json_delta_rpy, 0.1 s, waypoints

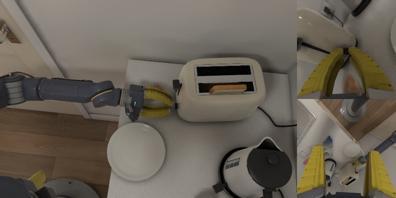R 339 -137 430, 0 0 -100, 0 100 0, 110. L 744 12 44, 75 -62 -22, -54 -38 -75, 14. Camera 492 -231 988, 20 30 -93, 83 -56 -1

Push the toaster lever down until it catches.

{"right": {"position": {"x": 0.0, "y": 0.1, "z": 0.0}}, "left": {"position": {"x": -9.1, "y": 8.9, "z": 17.9}, "rotation": {"roll": -4.9, "pitch": 3.0, "yaw": 0.6}, "grip": 0.08}}
